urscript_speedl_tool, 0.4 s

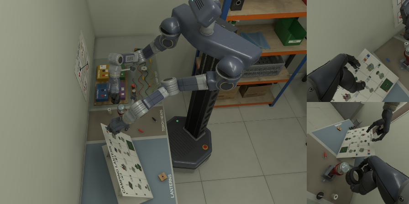R -228 1122 862, -20 98 -1, 10 1 -99, 35, tips 15 13 124, 15 81 125, 6 45 63, -10 43 56, -22 42 50. L -178 1081 613, 0 100 0, 100 0 3, 50, tips 15 -14 124, 24 -79 125, 6 -80 126, -10 -40 66, -21 -39 59. Base. Camera 1379, 0 81 59, 100 0 0

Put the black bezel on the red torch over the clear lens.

speedl(in_tool([0.028, 0.048, -0.017, -0.13, 0.12, -0.71]), a=5) # right
rq_move(203) # right
set_thumb([0.000, 0.000, 0.000]) # right
set_index([0.000, 0.000, 0.000]) # right
set_middle([0.000, 0.000, 0.000]) # right
set_ring([0.000, 0.000, 0.000]) # right
set_little([0.000, 0.000, 0.000]) # right
speedl(in_tool([0.000, 0.000, 0.000, 0.00, 0.00, 0.00]), a=5) # left
rq_move(121) # left
set_thumb([0.000, 0.000, 0.000]) # left
set_index([0.000, 0.000, 0.000]) # left
set_middle([0.000, 0.000, 0.000]) # left
set_ring([0.000, 0.000, 0.000]) # left
set_little([0.000, 0.000, 0.000]) # left
set_base([0.000, 0.000, 0.000])
